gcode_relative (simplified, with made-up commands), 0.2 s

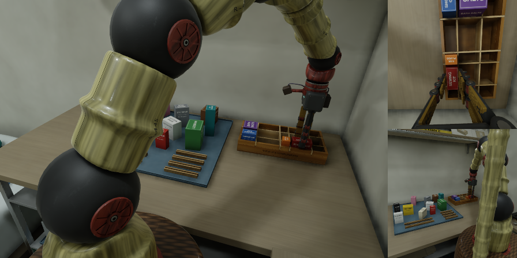R 551 -466 75, 0 0 -100, 98 -19 0, 29. Base. Camera -209 -159 515, 87 7 -49, 9 -100 1

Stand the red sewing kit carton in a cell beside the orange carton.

G91 G1 X0.0 Y0.0 Z0.0 A0.0 B0.0 C0.0 S44.5
